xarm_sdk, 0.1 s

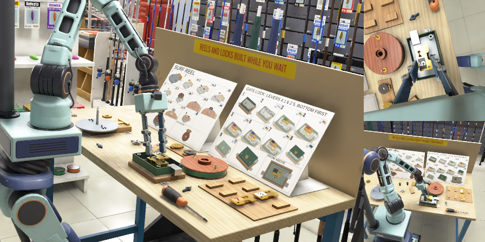R 329 -182 939, 2 -34 -94, -100 -8 1, 41. Base. Camera -475 -1557 1480, 53 81 -27, 85 -52 9
arm.set_servo_cartesian([329.0, -181.9, 938.7, 179.6, -19.9, -85.5])
arm.set_gripper_position(251)
base.move(0.0, 0.0, 0.0)

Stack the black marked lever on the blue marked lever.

arm.set_servo_cartesian([329.0, -181.9, 933.7, 179.4, -19.9, -85.3])
arm.set_gripper_position(179)
base.move(-0.1, 0.0, 0.0)
